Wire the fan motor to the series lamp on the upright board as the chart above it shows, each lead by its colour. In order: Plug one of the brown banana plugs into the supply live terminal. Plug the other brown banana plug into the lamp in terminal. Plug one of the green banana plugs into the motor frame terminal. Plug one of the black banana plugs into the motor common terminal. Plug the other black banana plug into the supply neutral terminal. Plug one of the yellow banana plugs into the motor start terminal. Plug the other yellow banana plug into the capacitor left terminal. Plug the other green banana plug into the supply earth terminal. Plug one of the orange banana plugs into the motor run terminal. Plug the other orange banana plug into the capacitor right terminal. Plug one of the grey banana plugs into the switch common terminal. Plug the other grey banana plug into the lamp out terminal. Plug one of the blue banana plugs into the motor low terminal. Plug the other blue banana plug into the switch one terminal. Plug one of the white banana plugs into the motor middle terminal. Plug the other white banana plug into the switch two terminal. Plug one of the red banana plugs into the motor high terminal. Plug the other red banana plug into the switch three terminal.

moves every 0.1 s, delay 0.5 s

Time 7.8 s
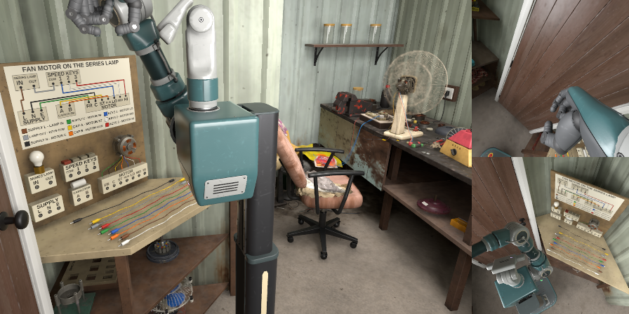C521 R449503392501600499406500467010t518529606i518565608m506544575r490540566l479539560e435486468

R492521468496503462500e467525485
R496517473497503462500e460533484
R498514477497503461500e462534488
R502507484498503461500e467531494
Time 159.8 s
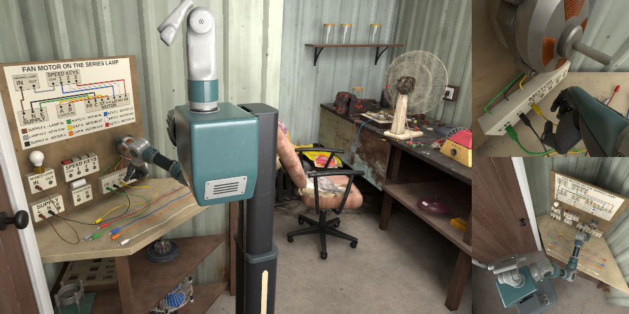C521 R380659593450586487514523596010t517530606i518565608m506543574r490540566l479539560e471635537

R486500468505473502500
R484501467506473502500
R483503466506473501500
R484507468505475501500
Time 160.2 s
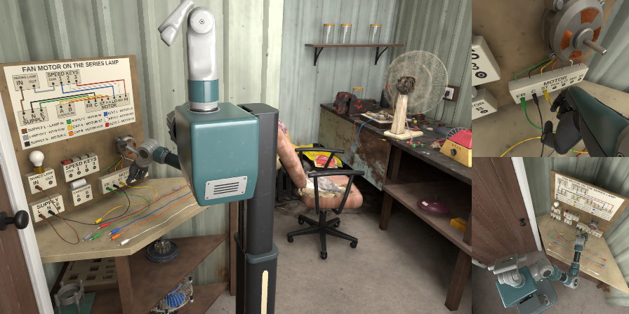C521 R381657583456587476474514596010t517530606i518565608m506543574r490540566l479539560e484631539

R486514473504478501500e494490514
R491520481503485501500e494494508
R496523491
R499518497
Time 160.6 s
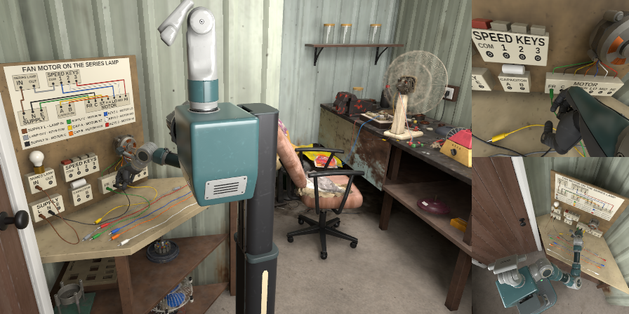C521 R375657569466588468438505578010t517530606i518565608m506543574r490540566l479539560e488627543

R501508499500500500500
hold
hold
hold
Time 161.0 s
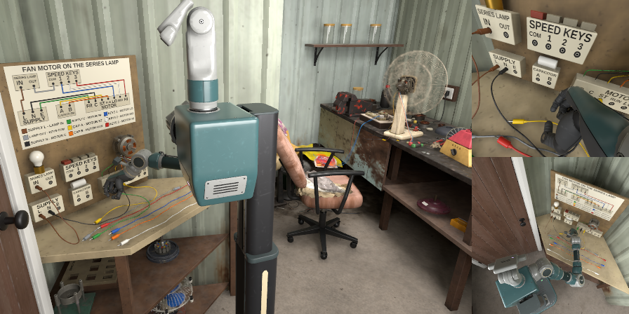C521 R371664559475590464419500559010t517530606i518565608m506543574r490540566l479539560e486623548

R500500499
hold
R498500499
hold
hold
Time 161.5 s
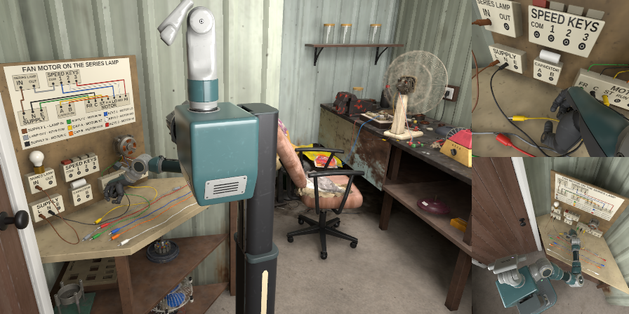C521 R371668559475590464419500558010t517530606i518565608m506543574r490540566l479539560e485624547

hold
R497501493500496500500
R493503487500492500500
R489506481500488500500
R486508477500484500500
R485510474500483501500
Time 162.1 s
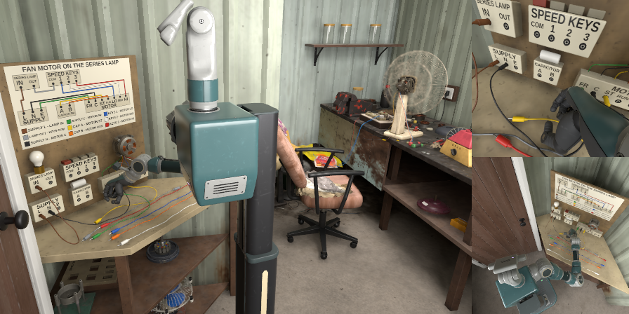C521 R370668559475590464419500558010t517530606i518565608m506543574r490540566l479539560e485624547

R486513475500484501500
R490519482500489500500
R495523491500494500500
R499519496
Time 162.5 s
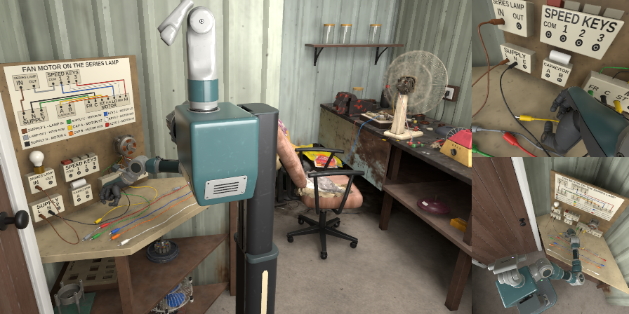C521 R368670554479590462413501549010t517530606i518565608m506543574r490540566l479539560e482623550

R501512499
R501505499
R501501499
Rt500502500i500497500
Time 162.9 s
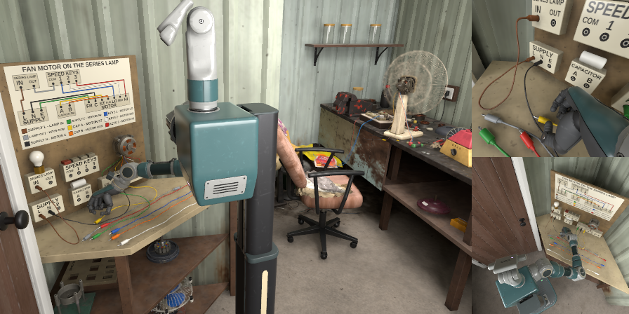C521 R362676545487590458404500529010t517530606i518565608m506543574r490540566l479539560e474622553

Rt500505500i501495500
hold
Ri501495500
Ri500495500
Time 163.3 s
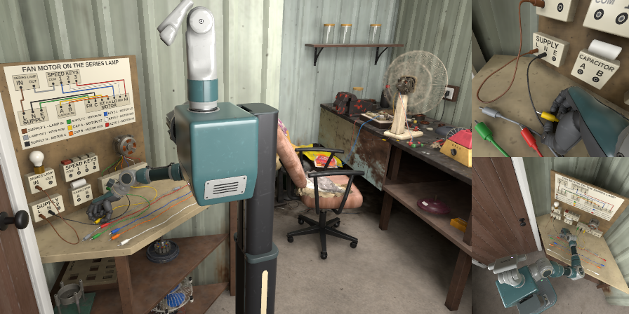C521 R362682544488590457404500527010t518530606i518565608m506543574r490540566l479539560e472623551

Ri500495500
Ri499500500
Rt500502498i501496498l500500499
Rt500506497i501493496m500500497r500500497l500500497
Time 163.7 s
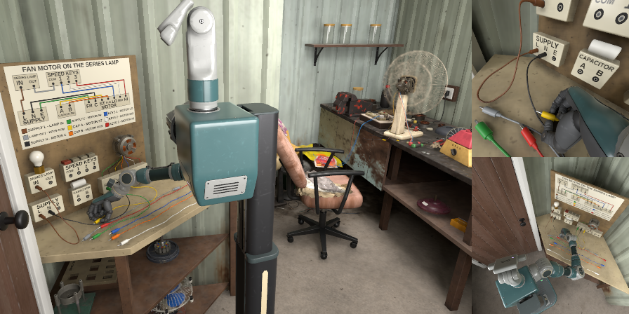C521 R362682544488590457404500527004t518533606i518561608m506543574r490540566l479539560e472623551

Rt501509496i502490495
Rt500507497i501492496m501500497r500500497
Rt500504498i501495498m501500497r500500497l501501498
Rt500504499i501496499m500500497l501501498
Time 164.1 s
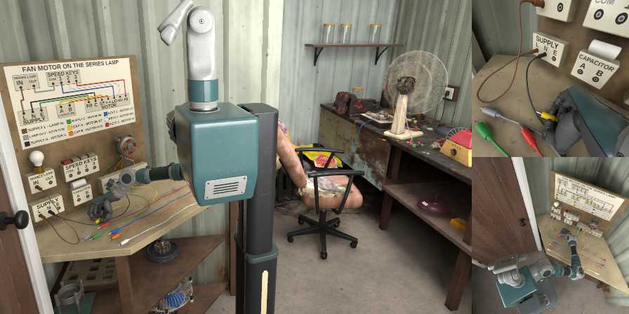C521 R362682544488590457404500527002t518533607i518558608m506543573r490540566l479539560e472623551

Rm500500497r500500497l500500498
Ri501495498m500500497r500500497l500500498
R501498499t500506497i501493496m500500497l500500498
R501487499499501499500t500507497i501492496m500500497r500501498l500501498
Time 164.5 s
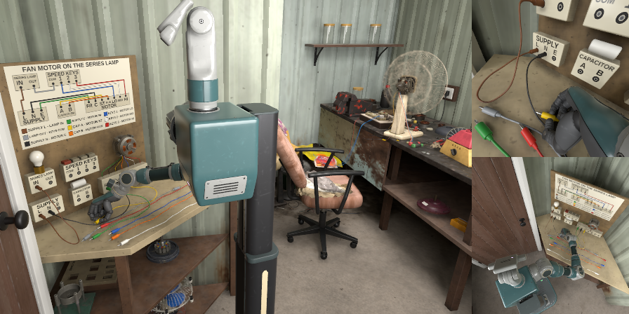C521 R362682544488590457404500527000t518534606i519556607m506543571r490540563l479539557e472623551

R500473499497504499500i501493496m500501498r500501498l500501498
R500462499492509497500t501504498i501495498
R501460499487515495500m500502499r499501499l500501499
R501469500484518494500
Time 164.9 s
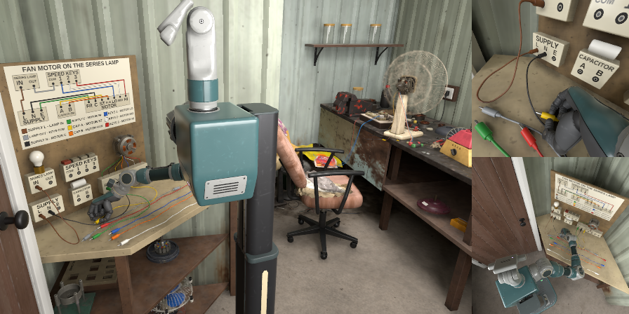C521 R362682544488590457404500527000t518534606i519556608m507543567r490540560l479540554e472623551

R501481499483519494500r499502499
R501489498482519494500
R502493498483519494500r500501500
R503496498483519493500
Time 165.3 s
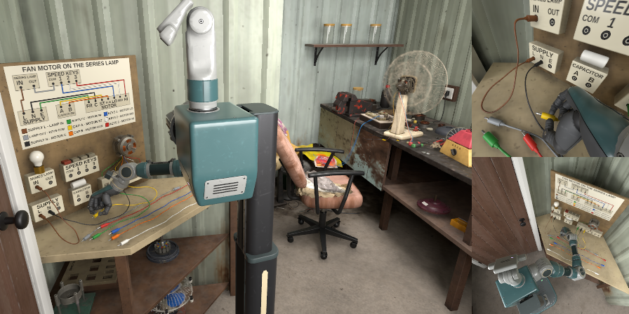C521 R362672544487587453406504534001t517534606i519556608m507544564r491541557l478541552e474621553

R502497498483519493500
R502499498483519494500
R502500498483519494500
R503501497483519493500
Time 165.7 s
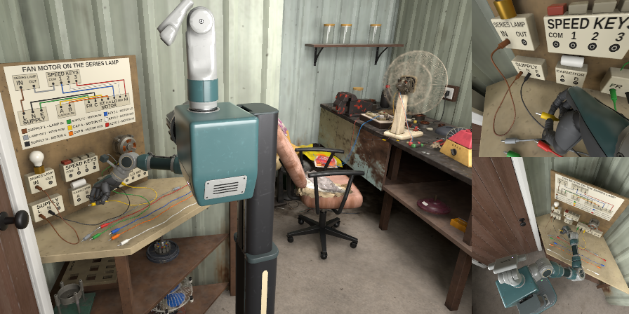C521 R362662543479575437420524555002t518534606i519556608m507545563r490543556l478542551e475623551

R503502497483519493500
R502503498483519494500
R501502498483519494500
R500503498483519493500
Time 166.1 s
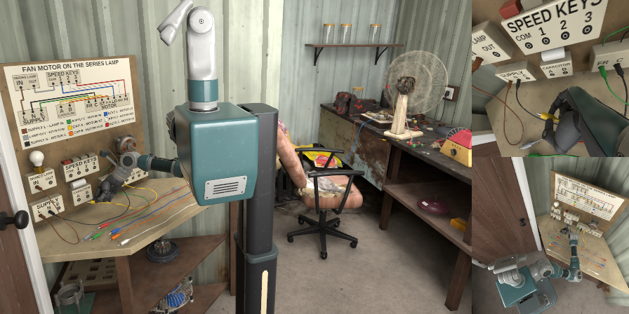C521 R362660542466560428441546566002t518534606i519556608m507545563r490543557l478542551e476627546

R498503499483519493500
R497504501483519494500e493507490
R494504503483519494500
R490506506483519493500
